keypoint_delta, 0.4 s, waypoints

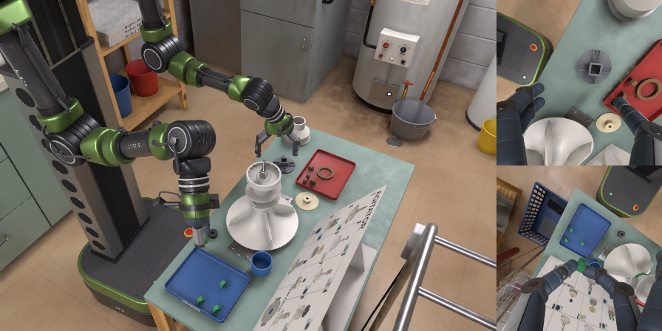R -105 719 490, 0 100 0, -9 0 100, 50, tips 0 -11 145, 12 103 128, -12 11 145. L 93 882 931, -1 100 0, 100 1 -3, 102, tips 0 60 145, 12 -59 147, -12 -59 147. Base. Camera 1722, 0 71 70, 100 0 0

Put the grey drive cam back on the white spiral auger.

R500500500499500515501500485t500504498i500500500m500493497 L530546535508498500499500502t500501500i500499500m500500500 B500500500
